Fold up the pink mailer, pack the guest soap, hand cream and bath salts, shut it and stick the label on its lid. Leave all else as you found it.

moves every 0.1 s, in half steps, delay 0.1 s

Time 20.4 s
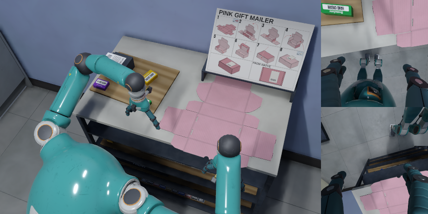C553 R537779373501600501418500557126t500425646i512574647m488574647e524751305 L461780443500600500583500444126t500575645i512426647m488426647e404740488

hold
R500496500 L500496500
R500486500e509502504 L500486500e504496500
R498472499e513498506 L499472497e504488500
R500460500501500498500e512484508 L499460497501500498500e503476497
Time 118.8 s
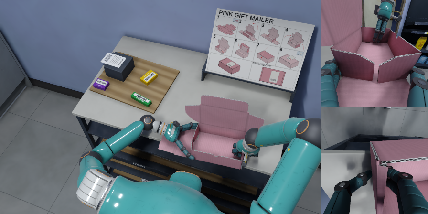C553 R564813415497597526404490526006t500488644i512511645m488511645e591695364 L517814433592527471470500405126t500583641i512419643m488421644e408794400

Li500501500
Lt500495502i500501500m500502501
Rt500505498 Lt500498501i500501500m500501501
Lt500501500i500499500m500500501
Rm500497499 Lt500502499i500498499m500499499
Lt500502498i500497498m500498498
Lt500503498i500496497m500496497
Ri500497500 Lt500507494i500492494m500491494
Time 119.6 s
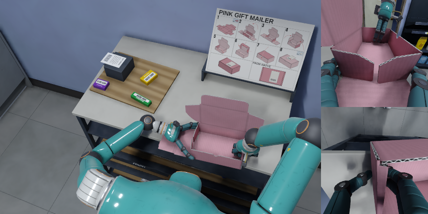C553 R563813415497597526404490526006t500488644i512511645m488511645e591695364 L517814433592528472470500404126t500586639i512417641m488418642e408794400

Lt500512490i500486491m500485490
hold
Lt500506496
Rt500506499
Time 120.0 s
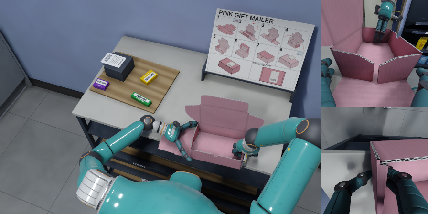C553 R563813415497597526404490526006t500488644i512511646m488511645e591695364 L517814433592528472471500404126t500598630i512403632m488405633e408794400

Ri500496499m500496499 Lm500498499
Rt500506498 Lt500499500
Ri500495498m500495498 L487498504
Rt500507497i500494498m500494498 L465496508
L449494510500498500500
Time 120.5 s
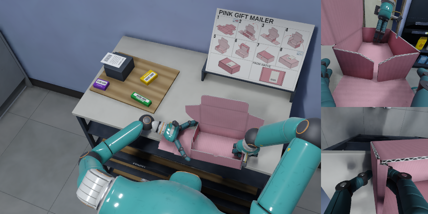C553 R564813415497597526404490526005t500488645i512511646m488511646e591695364 L514813434592528472471500404126t500597630i512403632m488403632e405794399

L444492509
L443480512501500502500
L437466513502500506500e451464501
L449468510502500506500
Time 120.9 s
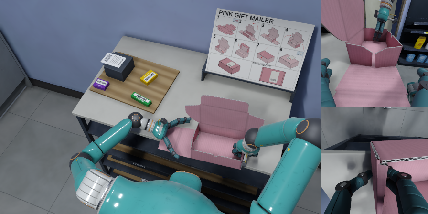C553 R564813415497597526404490526005t500488645i512511646m488511646e591695364 L501809436592530473472500404126t500597630i512403632m488403632e396789398

L476484503
hold
hold
L501500502
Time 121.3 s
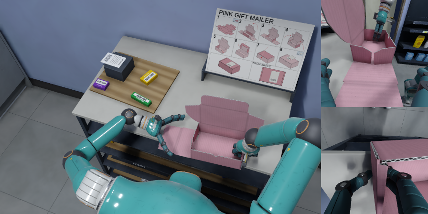C553 R564813415497597526404490526005t500488645i512510646m488511646e591695364 L498807437591531473472500404126t500597630i512403632m488403632e393787398

Lt500499501i500501501m500501501
Lt500494505i500507505m500506505
Lt500486511i500515510m500514510
Lt500481513i500520512m500520512
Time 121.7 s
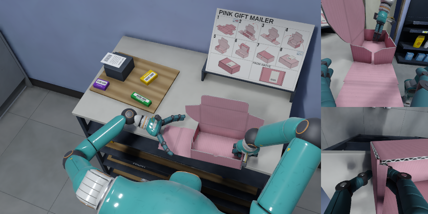C553 R564813415497597526404490526005t500488645i512510646m488511646e591695364 L497807437591531473471500404126t500591635i512409636m488409637e393787398

Lt500483511i500517510m500517510
Lt500490506
hold
hold
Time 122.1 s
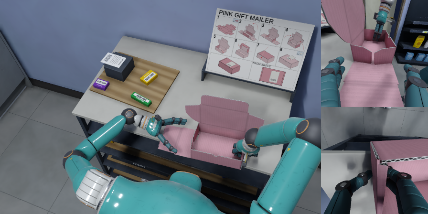C553 R564813415497597526404490526005t500488645i512510646m488511646e591695364 L498807437591531473472500404126t500576645i512425646m488425646e393787398

hold
L508464492518510503500t500492500i500509500m500509500
L515426481535522505500t500488500i500513500m500512500
L519414480541526507500t500489500i500512500m500511500
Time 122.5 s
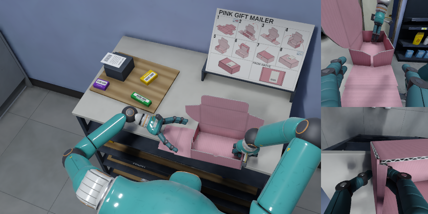C553 R564813415497597526404490526005t500488645i512510646m488511646e591695364 L499799435588536470464512408116t500568646i512434647m488434647e393783401

L521422479541526507500t500491500i500511500m500511500
L528438482541526507500t500493500i500512500m500511500
L537456485539526506500t500494500i500512500m500511500
L544468488539526506500t500494500i500512500m500511500
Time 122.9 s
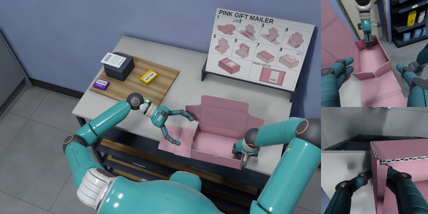C553 R564813415497597526404490526005t500488645i512510646m488511646e591695364 L505785431580551467446536424092t500558646i512449647m488447647e398774411

L547474489541526507500t500494500i500512500m500511500
L547476489541526507500t500493499i500512500m500511500
L548476486541524505500t500492499i500510500m500511500
L548478486541524505500t500491500i500505500m500505500
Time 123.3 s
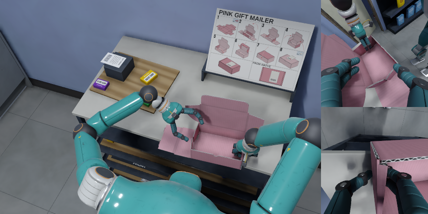C553 R564813415497597526404490526005t500488645i512510646m488511646e591695364 L516780428571564471431553451071t500549645i512462647m488460647e409767420

L551482490541526505500t500491500i500503500m500505500
L562498493539524506500t500491500i500502500m500504500
L577516495537522506500t500501500i500501500m500501500
L584532497535520505500t500494499i500506499m500507499
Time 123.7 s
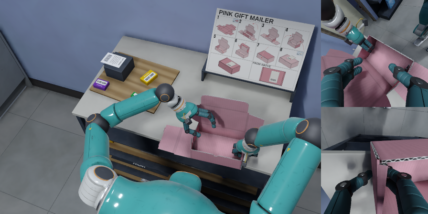C553 R564813415497597526404490526005t500488645i512510646m488511646e591695364 L529780427563575479422560482058t500540646i512465647m488464647e424762426

L587540500532518503500t500496500i500501500m500501500
L587546500528518505500t500495500
L585546499528516505500
L568542498521512502500t500499500m500499500
